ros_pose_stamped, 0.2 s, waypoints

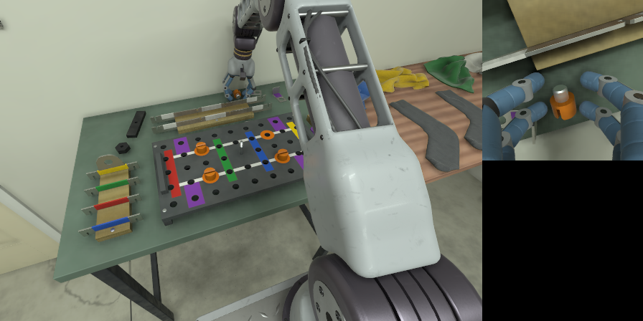R 1027 -90 -3, 10 9 -99, 26 96 11, 37, tips 19 -27 147, 18 27 147, -18 27 146, -18 -26 147. Camera 300 163 462, 64 -23 -73, -34 -94 0
pose: {position: {x: 1.0268, y: -0.0895, z: -0.0030}, orientation: {x: 0.132, y: 0.989, z: 0.051, w: 0.042}}
gripper: {position: 0.0374}
thumb: {thumb_x: 0.0187, thumb_y: -0.0266, thumb_z: 0.1465}
index: {index_x: 0.0184, index_y: 0.0268, index_z: 0.1467}
middle: {middle_x: -0.0184, middle_y: 0.0268, middle_z: 0.1465}
ring: {ring_x: -0.0184, ring_y: -0.0262, ring_z: 0.1467}

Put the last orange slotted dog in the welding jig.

pose: {position: {x: 1.0269, y: -0.0885, z: -0.0060}, orientation: {x: 0.132, y: 0.989, z: 0.053, w: 0.044}}
gripper: {position: 0.0259}
thumb: {thumb_x: 0.0187, thumb_y: -0.0215, thumb_z: 0.1465}
index: {index_x: 0.0184, index_y: 0.0218, index_z: 0.1467}
middle: {middle_x: -0.0184, middle_y: 0.0168, middle_z: 0.1465}
ring: {ring_x: -0.0184, ring_y: -0.0212, ring_z: 0.1467}
